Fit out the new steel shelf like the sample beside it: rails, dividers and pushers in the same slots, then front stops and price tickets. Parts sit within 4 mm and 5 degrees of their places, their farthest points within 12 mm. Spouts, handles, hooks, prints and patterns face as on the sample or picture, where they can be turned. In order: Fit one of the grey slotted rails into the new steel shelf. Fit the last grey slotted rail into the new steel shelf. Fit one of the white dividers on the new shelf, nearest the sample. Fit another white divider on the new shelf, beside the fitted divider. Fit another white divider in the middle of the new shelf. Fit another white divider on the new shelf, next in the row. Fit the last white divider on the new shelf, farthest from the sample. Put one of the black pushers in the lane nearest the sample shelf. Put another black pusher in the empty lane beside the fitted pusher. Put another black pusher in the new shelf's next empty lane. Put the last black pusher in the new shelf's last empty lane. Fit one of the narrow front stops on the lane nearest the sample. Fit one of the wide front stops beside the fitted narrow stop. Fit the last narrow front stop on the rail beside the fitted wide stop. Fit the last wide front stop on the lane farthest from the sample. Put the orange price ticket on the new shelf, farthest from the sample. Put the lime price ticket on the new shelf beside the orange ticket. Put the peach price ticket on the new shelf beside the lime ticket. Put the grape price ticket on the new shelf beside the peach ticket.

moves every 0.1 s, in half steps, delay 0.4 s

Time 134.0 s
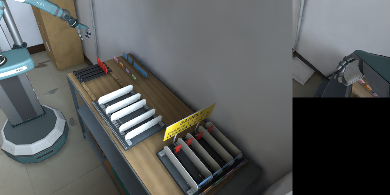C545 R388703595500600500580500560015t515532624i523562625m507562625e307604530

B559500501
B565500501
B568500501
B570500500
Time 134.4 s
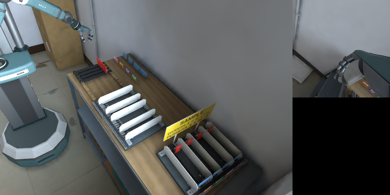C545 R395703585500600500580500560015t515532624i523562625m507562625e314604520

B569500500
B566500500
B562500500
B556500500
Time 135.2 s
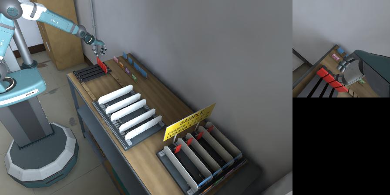C545 R429703540500600500580500560015t515532624i523562625m507562625e350604472

hold
hold
hold
hold
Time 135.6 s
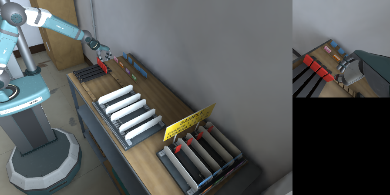C545 R438703528500600500580500560015t515532624i523562625m507562625e357604462

hold
hold
hold
hold
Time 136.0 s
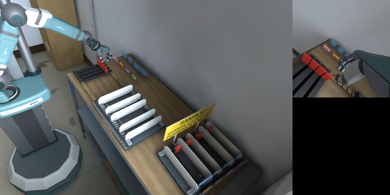C545 R438703528500600500580500560015t515532624i523562625m507562625e357604462

hold
R494522508502500501500
R490546512
R491560511502500501500
R496560505
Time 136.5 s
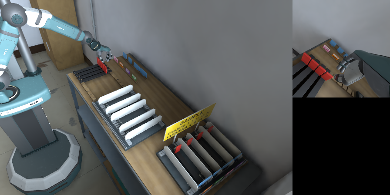C545 R438703528500600500580500560015t515532624i523562625m507562625e357604462

R499558502
R500550500
R498530499
R498510499
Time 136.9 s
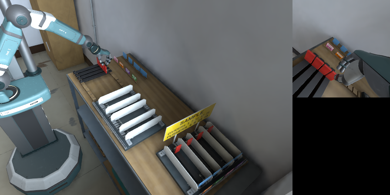C545 R436714529499600501580500560015t515532624i523562625m507562625e361608466

hold
hold
R500500500
hold
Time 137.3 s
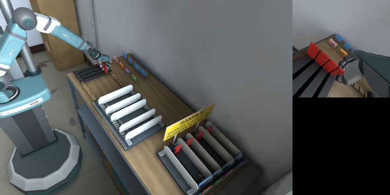C545 R436721529499600501580500560015t515532624i523562625m507562625e363610468

hold
Rt500504500i500496500m500496500
hold
Ri500495500m500496500
Rt500503500i500495500m500496500
Rt500503500i500495500m500496500
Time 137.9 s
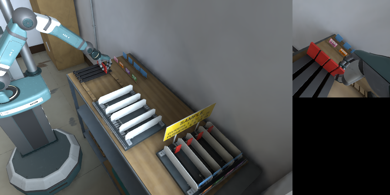C545 R436721530499600501580500560015t515532624i523562625m507562625e363610468

Rt500503500i500495500m500496500
Rt500499500i500500499m500495500
Rt500505498i499497498m499498499
Rt501512495i499494497m499496497
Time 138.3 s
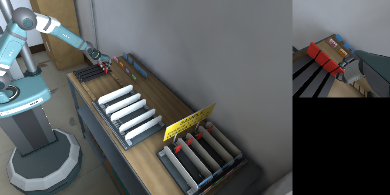C545 R436721530499600501580500560004t515537624i524555626m507556625e363610468

Rt502518494i498492497m499494496
Rt502516494
hold
Ri498492497
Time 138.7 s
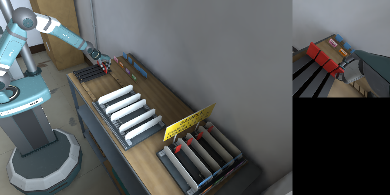C545 R436721530499600501580500560003t515537624i524555625m507555625e363610468

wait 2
R500468500
R500434500
R502406501499500502500
R503398503497500503500
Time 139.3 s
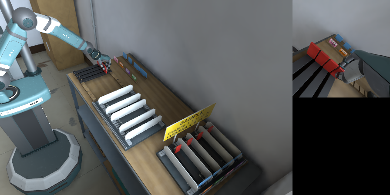C545 R436721530499600501580500560001t515538624i523554625m507555625e363610468

R506404505496500505500
R505420504
R502454501t501514494i499492497m499493496
R500484500499500502500
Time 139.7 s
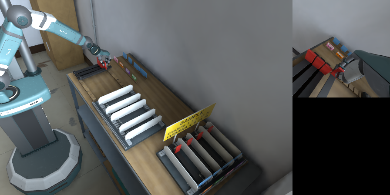C545 R436709530499600501580500560001t516538624i523554625m506554625e359606465

hold
hold
hold
B504500500
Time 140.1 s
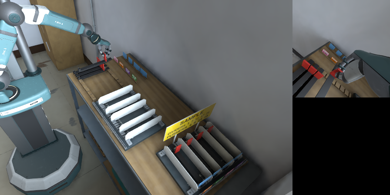C545 R437693530497600499580503560001t516538623i523554625m506554624e355603461

B511500500
B521500500
B529500500
B537500500
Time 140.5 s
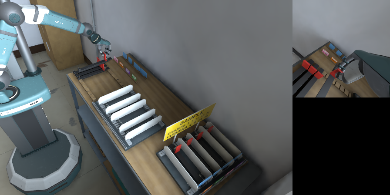C545 R437693530496600499580504560001t516538623i524554625m506554624e355603461

Rt500515495m500494498 B544500500
B551500500
B557500500
B562500500
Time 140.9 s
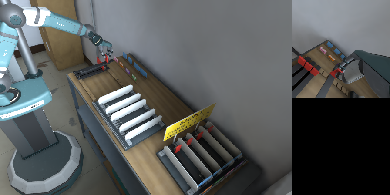C545 R443693523496600499580504560001t516538623i524554625m506554624e362603452

B567500500
B570500500
B572500500
B573500500
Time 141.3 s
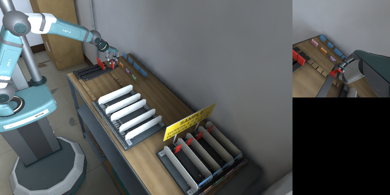C545 R456693505496600499580504560001t515538624i524554625m507554625e375603434

B574500500
B574500500
B572500499
B569500499
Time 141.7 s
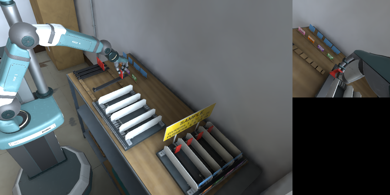C545 R471693484496600499580504560001t515538624i524554625m507554625e388603416

B565500500
B560500500
B555500500
Ri499493498m499493496 B549500500
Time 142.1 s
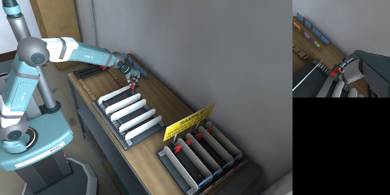C545 R491693457496600499580504560001t515538624i524554625m507554625e411603385

B542500500
B534500500
B526500500
B518500500
